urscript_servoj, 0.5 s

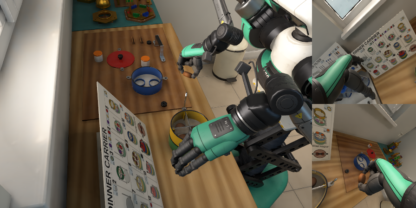R joints 139 24 -106 119 95 -102 131, 412 -61 207, -1 -2 -100, 71 -70 1, 18, tips 14 25 124, 15 70 125, 7 45 65, -11 42 57, -22 41 52. L joints 95 70 -47 106 78 -97 30, 505 334 315, 0 0 -100, -100 0 0, 96, tips 15 12 123, 21 -106 124, 4 -106 125, -13 -107 122, -28 -104 102. Torso joints 203. Base. Camera 669 597 802, -14 -66 -74, -98 18 2
servoj([2.4299, 0.4188, -1.8426, 2.0799, 1.6576, -1.7736, 2.2796]) # right
rq_move(208) # right
set_thumb([0.014, 0.025, 0.124]) # right
set_index([0.015, 0.070, 0.125]) # right
set_middle([0.007, 0.045, 0.065]) # right
set_ring([-0.011, 0.042, 0.057]) # right
set_little([-0.022, 0.041, 0.052]) # right
servoj([1.6640, 1.2209, -0.8200, 1.8506, 1.3625, -1.6849, 0.5277]) # left
rq_move(0) # left
set_thumb([0.015, 0.012, 0.123]) # left
set_index([0.021, -0.106, 0.124]) # left
set_middle([0.004, -0.106, 0.125]) # left
set_ring([-0.013, -0.107, 0.122]) # left
set_little([-0.028, -0.104, 0.102]) # left
set_torso([0.203])
set_base([0.000, 0.000, 0.0000])

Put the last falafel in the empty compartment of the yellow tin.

servoj([2.4313, 0.0678, -1.7939, 1.8487, 1.7204, -1.7066, 2.4387]) # right
rq_move(248) # right
set_thumb([0.015, 0.032, 0.123]) # right
set_index([0.016, 0.063, 0.125]) # right
set_middle([0.007, 0.045, 0.064]) # right
set_ring([-0.011, 0.043, 0.057]) # right
set_little([-0.021, 0.041, 0.052]) # right
servoj([1.6640, 1.2200, -0.8199, 1.8493, 1.3627, -1.6846, 0.5274]) # left
set_base([0.000, 0.000, -0.0001])
